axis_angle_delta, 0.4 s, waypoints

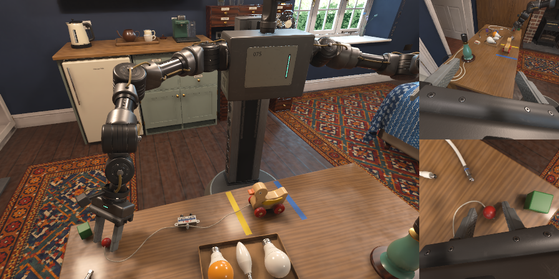R 658 -626 798, 41 -29 -86, -58 -82 0, 50. L 518 395 1079, 41 -86 -31, -91 -37 -19, 110. Camera 1089 -405 1378, -83 13 -54, 15 99 -1

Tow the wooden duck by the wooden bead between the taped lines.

right position: -2.0 1.4 4.4
